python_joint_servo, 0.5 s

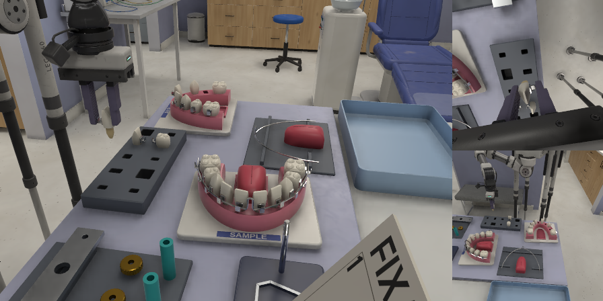R joints 74 110 -87 124 -72 82 112, 628 -73 145, 0 0 -100, -90 -44 0, 28. Torso joints 628. Base. Camera 1114 -470 414, -44 75 -49, 86 51 1
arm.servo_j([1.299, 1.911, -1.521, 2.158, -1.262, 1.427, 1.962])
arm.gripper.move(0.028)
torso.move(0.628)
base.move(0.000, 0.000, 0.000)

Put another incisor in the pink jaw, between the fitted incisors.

arm.servo_j([1.053, 1.896, -1.473, 2.283, -1.260, 1.438, 2.243])
arm.gripper.move(0.021)
torso.move(0.629)
